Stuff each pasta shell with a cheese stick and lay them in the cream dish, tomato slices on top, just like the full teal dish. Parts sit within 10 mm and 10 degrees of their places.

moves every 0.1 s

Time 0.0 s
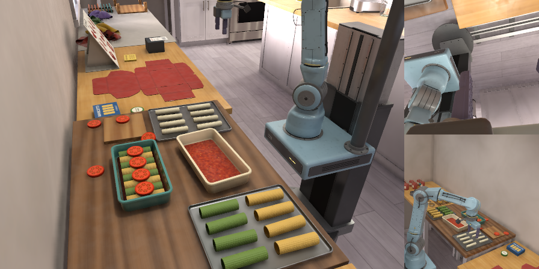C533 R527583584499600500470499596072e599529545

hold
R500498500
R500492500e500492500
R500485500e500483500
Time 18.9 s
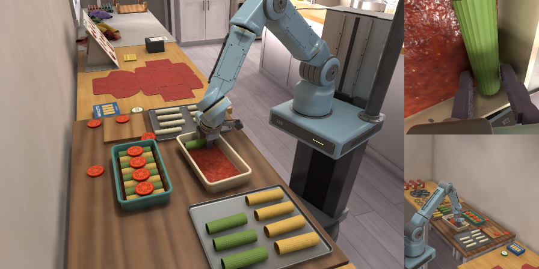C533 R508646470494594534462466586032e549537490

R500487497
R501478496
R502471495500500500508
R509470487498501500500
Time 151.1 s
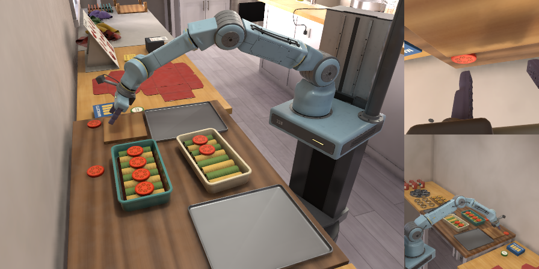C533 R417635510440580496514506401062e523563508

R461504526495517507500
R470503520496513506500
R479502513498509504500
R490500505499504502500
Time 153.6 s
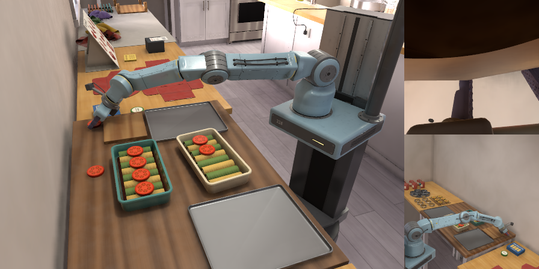C533 R399648519433574505493500400057e514595515

hold
hold
hold
R500501499500500500497
hold
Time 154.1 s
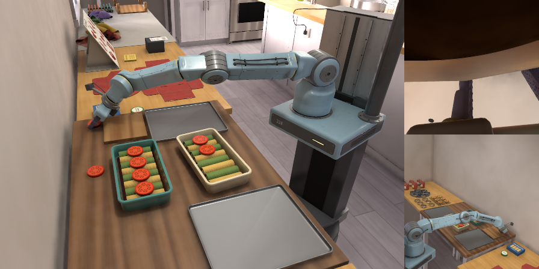C533 R399648518433574505493500400056e514594515

hold
hold
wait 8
R500500501501500500505
hold
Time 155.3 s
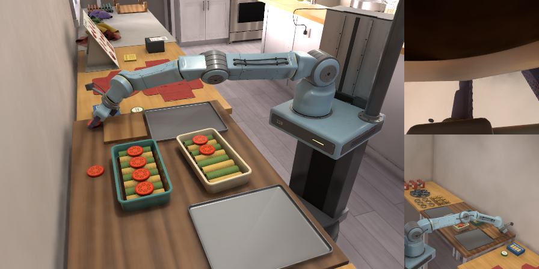C533 R399648519433574505493500400059e514594515

hold
R499501498
hold
hold
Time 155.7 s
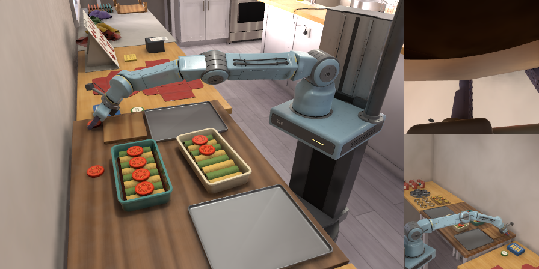C533 R399648519433574505493500400059e514595515

R500501500500500500496
hold
hold
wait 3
R500501501500500500505
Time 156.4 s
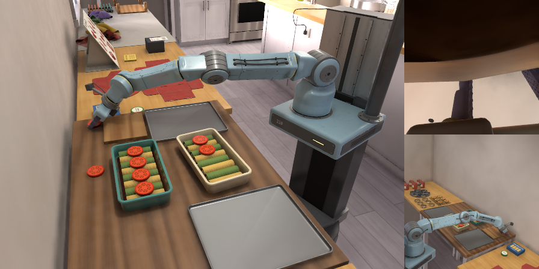C533 R399648518433574504493500400056e514594515

hold
hold
R500500501501500499500
hold
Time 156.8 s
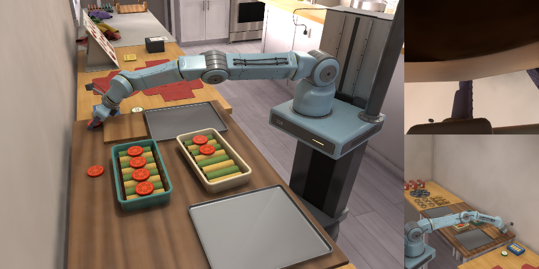C533 R399648518433574504493500400062e514595515

hold
hold
R500501500500500500496
hold
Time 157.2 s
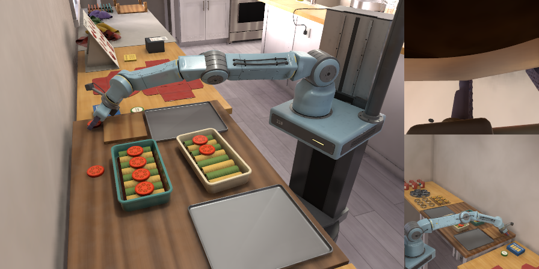C533 R399648518433574504493500400058e514595515

hold
hold
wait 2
R500500500501500500505
hold
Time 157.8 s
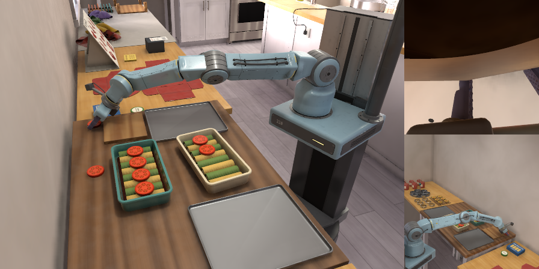C533 R399648519433574505493500400061e514595515

hold
hold
hold
hold
R500501500500500500496
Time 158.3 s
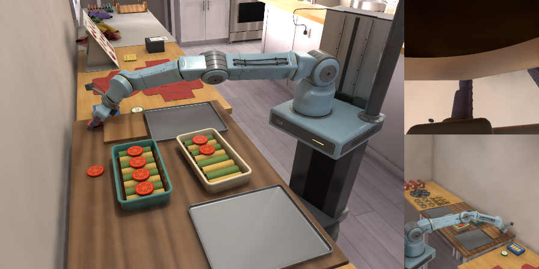C533 R399648519433574505493500400063e514595515

hold
hold
hold
hold
hold
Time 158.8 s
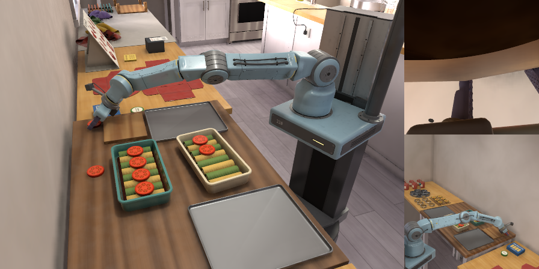C533 R399648518433574504493500400059e514595515

R500501501501500500505
hold
hold
R499501498500500500500
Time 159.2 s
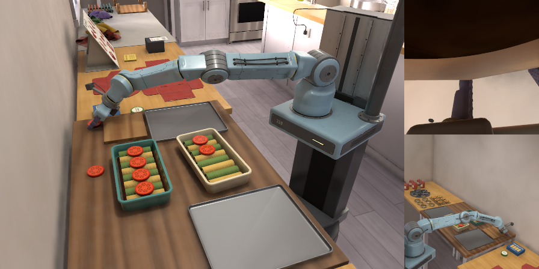C533 R399648519433574504493500400064e514594515

hold
hold
hold
R500501499500500500496
hold
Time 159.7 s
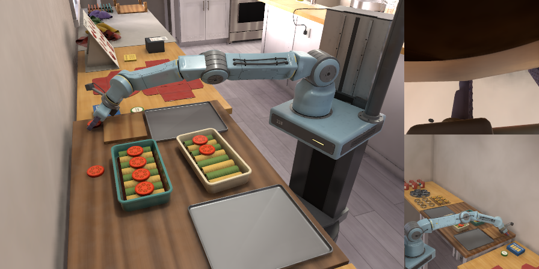C533 R399648518433574504494499400063e514595515

hold
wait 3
R500500500501500500494
hold
R500500500500500500497
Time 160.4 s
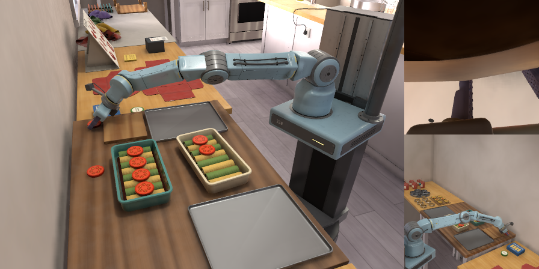C533 R399648518433574504494500400054e514594515

hold
R500500501500500500503
hold
hold
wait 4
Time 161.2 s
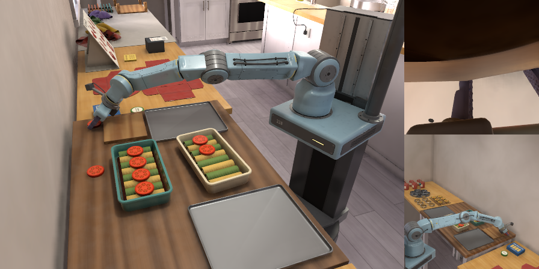C533 R399648519433574504494500400058e514594515

R500494500500500500509
R500487500500500500504
R501479500
R504476500
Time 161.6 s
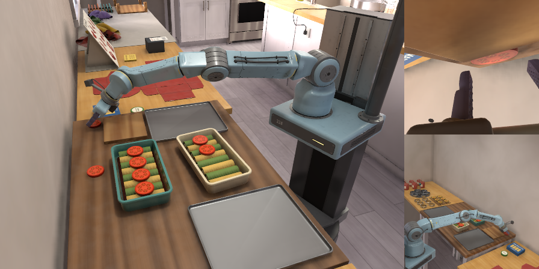C533 R399644518433574504494500400062e514591514

R508481499
R511490498
R507497499
hold
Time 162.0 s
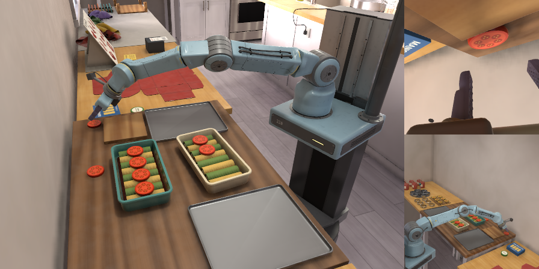C533 R403637518433574504494500400062e517581511

hold
hold
R499506500
R497513501501501499500
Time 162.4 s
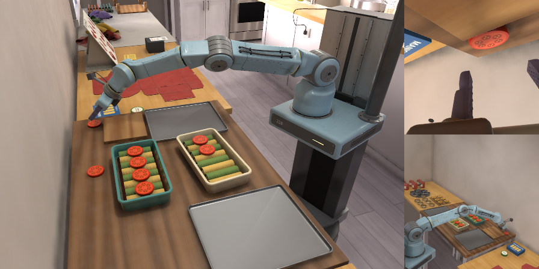C533 R403638518433574504494500400062e516582511

R494518501
R493520501
R493518502
R495514501
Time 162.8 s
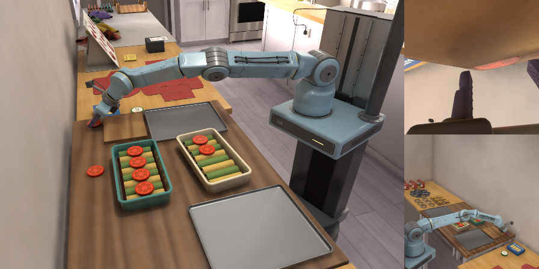C533 R400646519434575505493501400062e514593514

R498507499
hold
hold
R500501501500500500491
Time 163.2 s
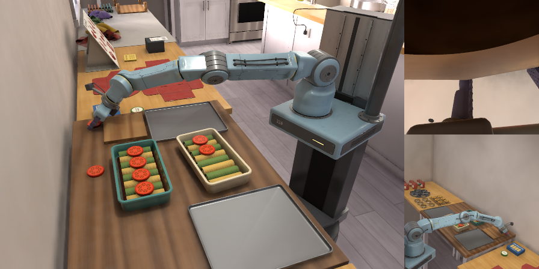C533 R399648519433574505493500400062e514595515

hold
hold
hold
hold
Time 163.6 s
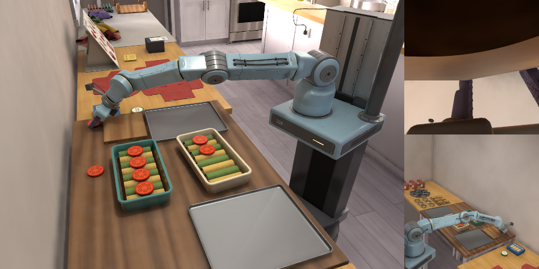C533 R399648519433574505493500400053e514595515

hold
hold
R500500500
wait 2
R499499500
hold
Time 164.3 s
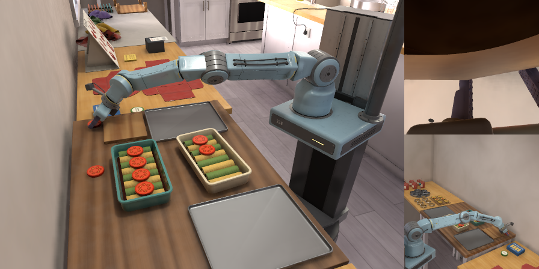C533 R399648519433575505493500400053e514595515

R500500500
hold
hold
hold
R500500500500500500497
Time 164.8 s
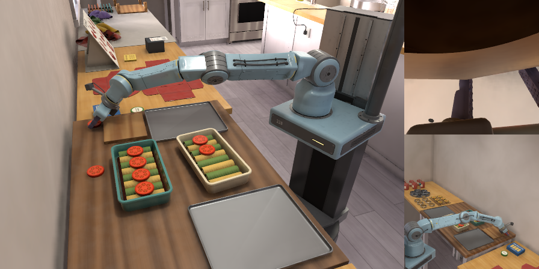C533 R399648519433574505493500400053e514595515

hold
hold
hold
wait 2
R501492500
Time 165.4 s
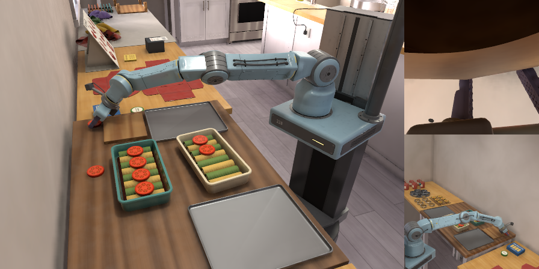C533 R399648519433574505493500400050e514595515

R503483500
R510475498500499500500
R518475496500498500500
R524477491500496500500
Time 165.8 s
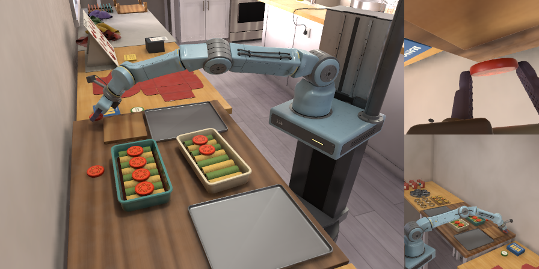C533 R403638518433574504494501400050e517581510

R530487483500492499500
R534494475500488499500
R539496470499485500500
R542497467499484499500
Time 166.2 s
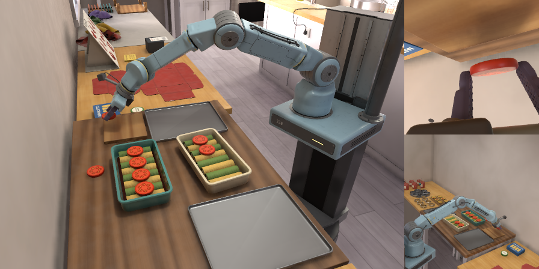C533 R416634510433574495508500400050e525558510

R543498466500484499500
R543498465500484499500
R543497467500483499500
R543497467500483500500
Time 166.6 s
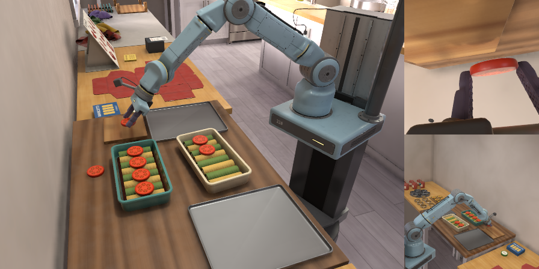C533 R435633495437575479532501405050e531544520

R544498467499484500500
R543498468499484499500
R542498468499484499500
R542498467499484499500
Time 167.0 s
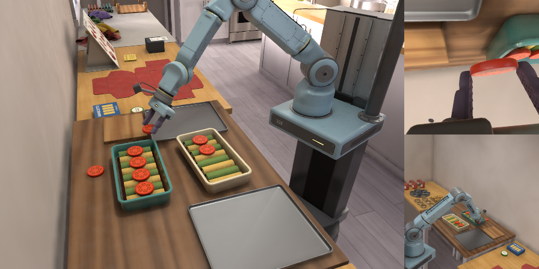C533 R457631478445575462557500418050e535538530

R543498467500484499500
R543498468500484499500
R544498467499483500500
R543497468499484500500
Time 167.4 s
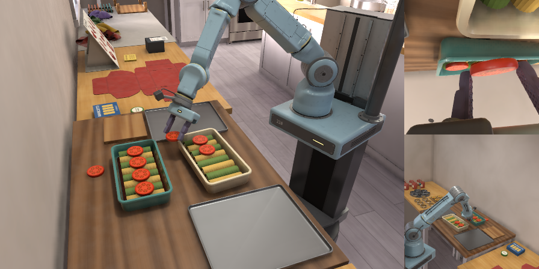C533 R474630465455575451574500433050e537535533

R543498469500484499500
R544498467500484499500
R542497469499484499500
R538497472499485499500
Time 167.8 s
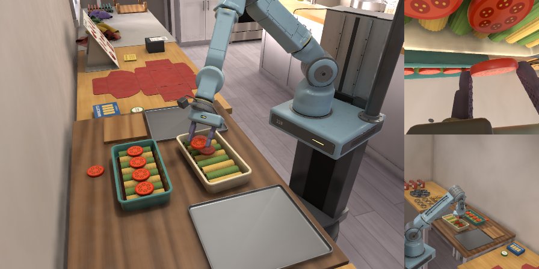C533 R495629449471575440590500456050e539534531

R530498478500489500500
R520499485500493500500
R511500492500496500500
R503500498
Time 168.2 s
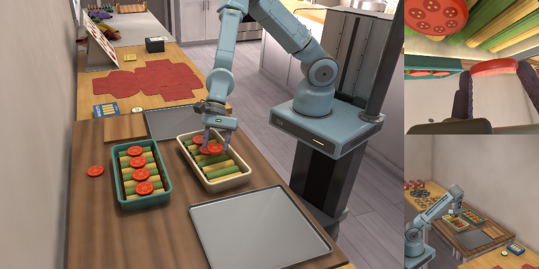C533 R505628442478575437594500467050e539533528

hold
hold
hold
hold
R500507500
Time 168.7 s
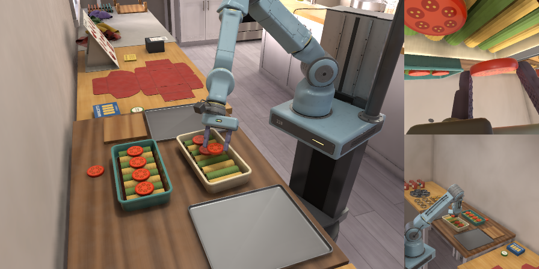C533 R505628442478575437594500467050e539533528

R500514501499500499500
R500519501
R501519501499500500500
R501515500
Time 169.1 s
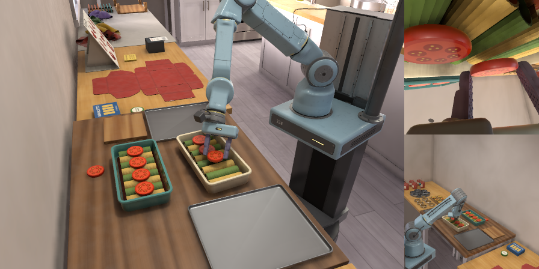C533 R505637442479574436594499467050e533540530

R500512500499500500506
R500506500
hold
hold
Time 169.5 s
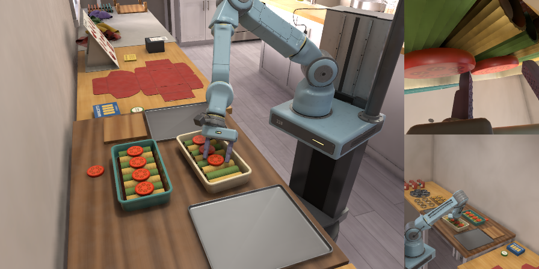C533 R505639442479573436594499467056e531544531

hold
hold
R500491500
R497482500500501500460
R489474500500503500460
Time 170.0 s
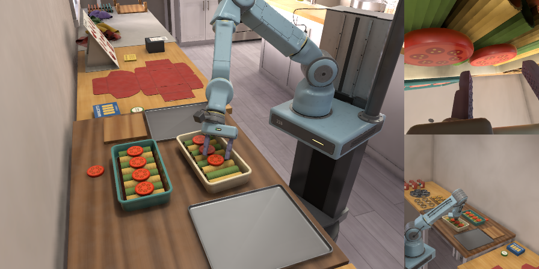C533 R505635442478573436594499467055e533540531

R478473499501507500460
R463485499501513500460
R450499498500516500468
R443507499500518500500
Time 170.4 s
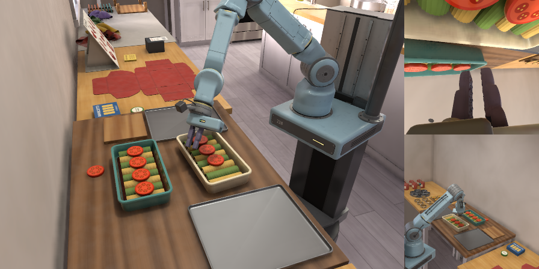C533 R489628442468574441587498451004e538535523

R445507500500519501500
R445507499500519501500
R444508500501518501500
R447507500501517501500
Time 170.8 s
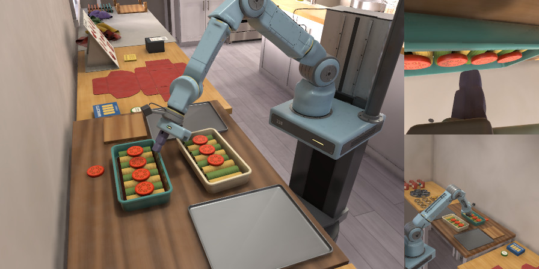C533 R468631442454574450572499431000e538541506

R450505500500517501500
R451506501500517501500e501530454
R452507501500516501500e500538456
R454506501500516500500e498545459
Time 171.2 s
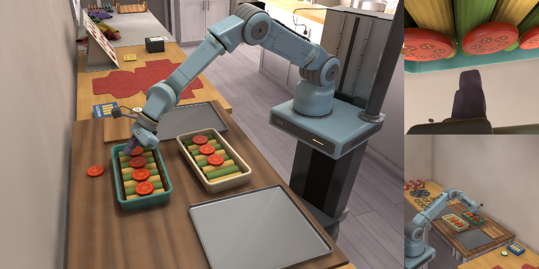C533 R443633442442573465550499414000e538554485

R458505500501514501500
R460505501501513501500
R466506500500512501500
R474505500500509501500
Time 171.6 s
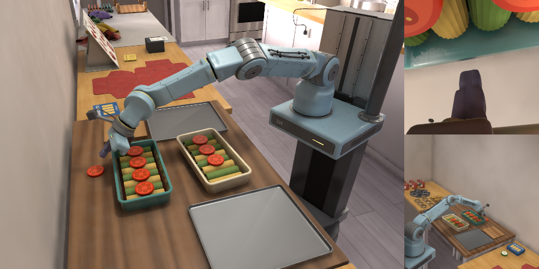C533 R426635442436573477532499405000e535576475

R487503500501505500500
R495502502
hold
hold
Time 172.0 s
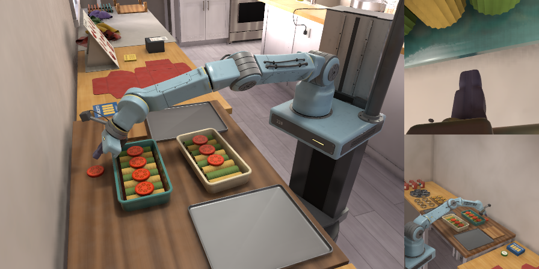C533 R423636441435574481528500404000e533583475

hold
hold
R499506498
R498512497500500499500
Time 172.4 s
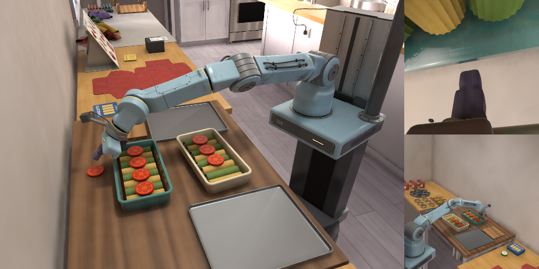C533 R423638441435574481528500404000e532584475

R497518497
R497519497500500499500
R498517497
R499512499
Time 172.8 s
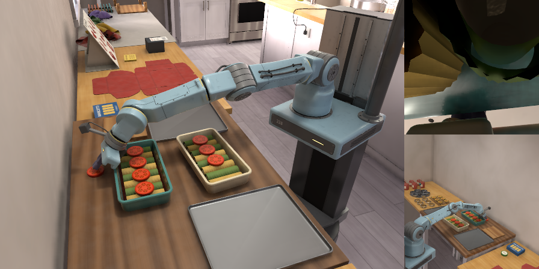C533 R421645440436575481528500404000e530592477

hold
R500502500
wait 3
R500501500
hold
R500501500500500499500
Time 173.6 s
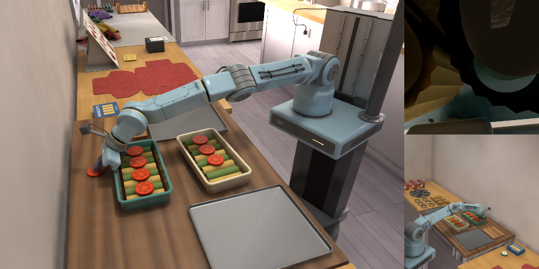C533 R421646440436575481528500404000e530593477

R500502500
hold
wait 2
R502501501501500498500
R505501502502500497500
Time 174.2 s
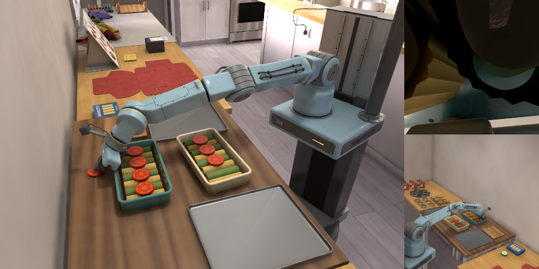C533 R422646440438576481529500404000e529593477

R506502502502500496500
R506502502501500496500
R506502502501500496500
R506501502501500495500
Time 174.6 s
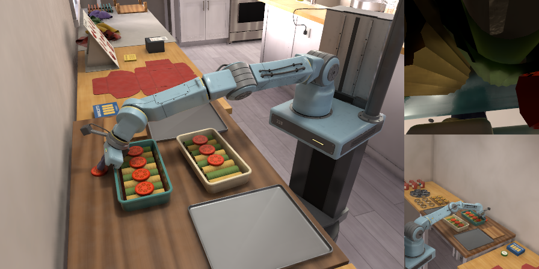C533 R425646441442580483529500404000e530591476

R506501502502500495500
R505499503502500496540
R501492505501500498540
R497485510500500499540
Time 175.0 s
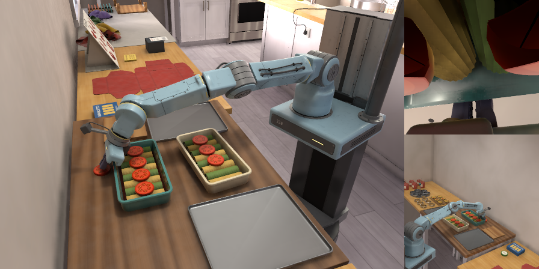C533 R426644443446583484529501404010e530590477

R494486515500500500540
R494493516500500500540
R496497510500500500530
hold
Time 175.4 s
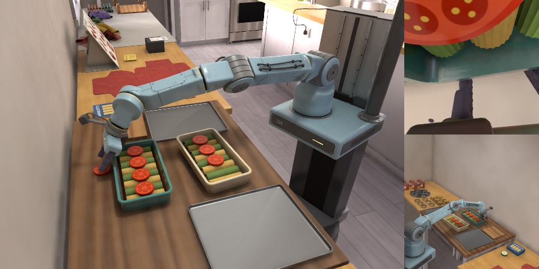C533 R424641448446583484529500404060e529587480

R500500500
hold
hold
hold
R499506500500501499500
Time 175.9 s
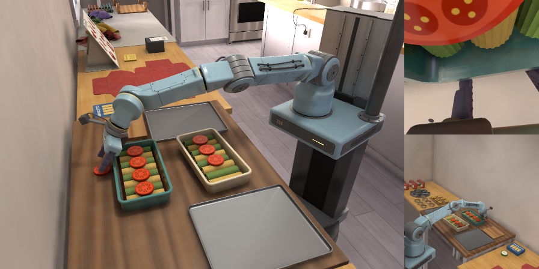C533 R424641448446583484529501404060e529587480

R499513500
R497516500500501499500
R497514499
R498508500
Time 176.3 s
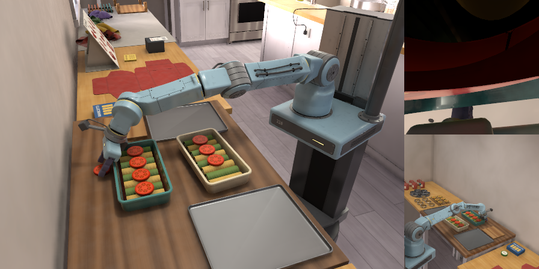C533 R423647448447584485527500404060e526593482

R500503500
hold
R500500500500500500492
hold
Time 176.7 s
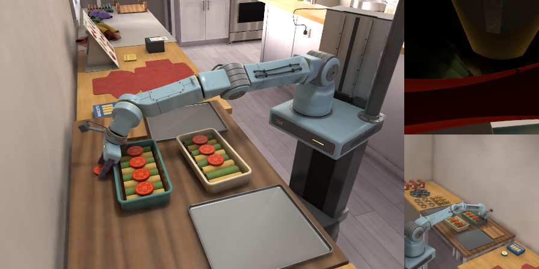C533 R423648448447584485527500404059e526594482

hold
hold
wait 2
R500500499500500500497
hold
